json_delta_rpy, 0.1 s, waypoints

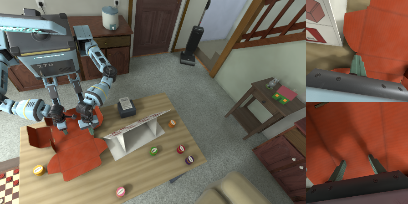R 525 -40 15, 0 0 -100, 100 0 0, 68. L 659 117 79, 28 1 -96, 3 -100 -1, 0. Base. Camera 1197 116 1075, -49 40 -78, 44 88 17

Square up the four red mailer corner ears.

{"right": {"position": {"x": -0.1, "y": -1.8, "z": -12.0}, "rotation": {"roll": -0.3, "pitch": -0.2, "yaw": -0.2}}, "left": {"position": {"x": -35.7, "y": -3.9, "z": 4.8}, "rotation": {"roll": -0.2, "pitch": -2.5, "yaw": 0.0}}, "base": {"forward": -0.1, "left": 0.5, "turn_left": 0.0}}
